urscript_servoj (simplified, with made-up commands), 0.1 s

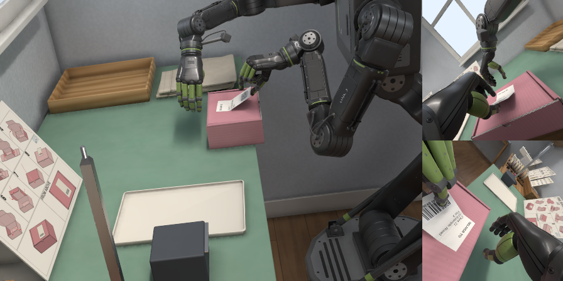R joints 82 27 -84 81 101 -58 -40, 532 -19 879, 9 -1 -100, 6 100 0, 43, tips 14 18 124, 21 76 126, 4 76 126, -12 77 122, -27 78 109. L joints 26 1 -69 129 136 107 -131, 383 -24 903, 53 4 -84, -84 -3 -54, 10, tips 15 -28 125, 15 -62 126, 7 -43 74, -10 -40 66, -22 -39 59. Torso joints 353. Base. Camera 416 1632 1598, 5 -89 -46, -99 1 -14
right: servoj([1.4309, 0.4707, -1.4629, 1.4093, 1.7574, -1.0191, -0.7029])
right: rq_move(141)
right: set_thumb([0.014, 0.018, 0.124])
right: set_index([0.021, 0.076, 0.126])
right: set_middle([0.004, 0.076, 0.126])
right: set_ring([-0.012, 0.077, 0.122])
right: set_little([-0.027, 0.078, 0.109])
left: servoj([0.4481, 0.0209, -1.2128, 2.2551, 2.3748, 1.8733, -2.2809])
left: rq_move(229)
left: set_thumb([0.015, -0.028, 0.125])
left: set_index([0.015, -0.062, 0.126])
left: set_middle([0.007, -0.043, 0.074])
left: set_ring([-0.010, -0.040, 0.066])
left: set_little([-0.022, -0.039, 0.059])
set_torso([0.353])
set_base([0.000, 0.000, 0.0000])

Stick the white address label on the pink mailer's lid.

right: servoj([1.4119, 0.5058, -1.4736, 1.4915, 1.7221, -0.9921, -0.6537])
right: set_thumb([0.015, 0.018, 0.124])
right: set_little([-0.027, 0.079, 0.109])
left: servoj([0.4482, 0.0224, -1.2128, 2.2527, 2.3741, 1.8713, -2.2781])
left: rq_move(230)
left: set_thumb([0.016, -0.029, 0.124])
left: set_middle([0.007, -0.044, 0.074])
left: set_ring([-0.010, -0.040, 0.065])
left: set_little([-0.021, -0.039, 0.059])
set_base([0.000, 0.000, 0.0002])
